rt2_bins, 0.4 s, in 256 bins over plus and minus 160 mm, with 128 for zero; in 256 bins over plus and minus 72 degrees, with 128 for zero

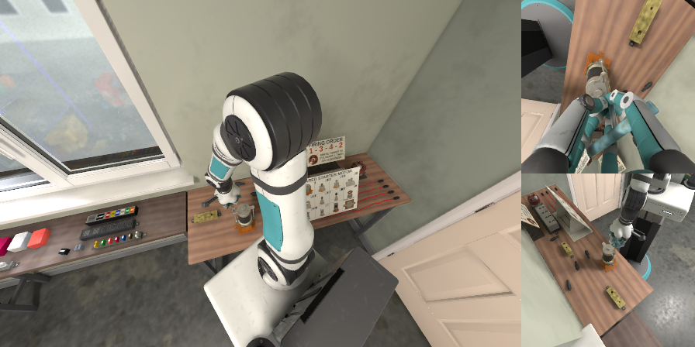R 410 -35 305, 12 -15 -98, 52 -83 19, 3, tips 0 -7 146, 9 -7 147, 9 9 148, 0 9 148, -5 1 147. Base. Camera 0 137 1008, 49 -42 -76, -65 -76 0

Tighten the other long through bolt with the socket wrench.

0 127 127 127 128 128 128 215 128 128 128 128 128 128 128 128 128 128 128 128 128 128 128 128 128 128
